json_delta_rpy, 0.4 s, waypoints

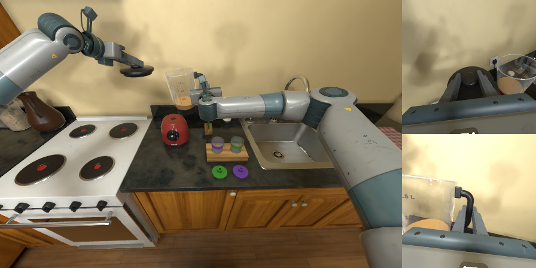R 830 -10 344, 100 5 1, 5 -99 9, 18. L 812 298 443, 86 -29 -42, -32 -95 0, 50. Base. Head 0 38. Camera 145 3 566, 78 0 -62, 0 -100 0

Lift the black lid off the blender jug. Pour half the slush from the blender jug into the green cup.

{"right": {"position": {"x": -9.2, "y": -95.9, "z": 29.9}, "rotation": {"roll": -8.4, "pitch": -2.8, "yaw": 4.0}, "grip": 0.00}, "left": {"position": {"x": -0.5, "y": 2.4, "z": 0.4}, "rotation": {"roll": 0.1, "pitch": -0.1, "yaw": 0.1}, "grip": 0.31}, "base": {"forward": 0.0, "left": 0.1, "turn_left": 0.0}}
